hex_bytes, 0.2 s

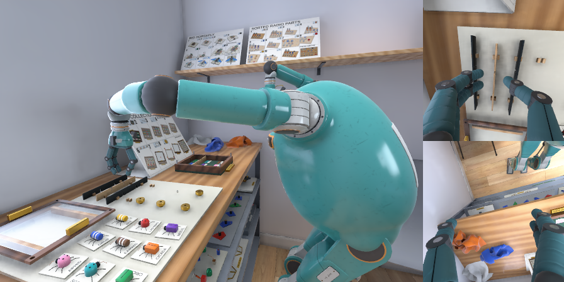R 323 54 1183, 0 100 0, -52 0 -86, 126, tips 0 -75 146, 12 74 147, -12 74 147. L -329 226 727, -8 100 5, 94 9 -33, 34, tips 0 26 146, 12 -25 147, -12 -25 147. Base. Camera 299, -1 17 98, 100 3 0

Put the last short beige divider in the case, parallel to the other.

8008008008008008000008008008008008008008008008007F87F883B800800800BAB800800800800800800800800800800800800
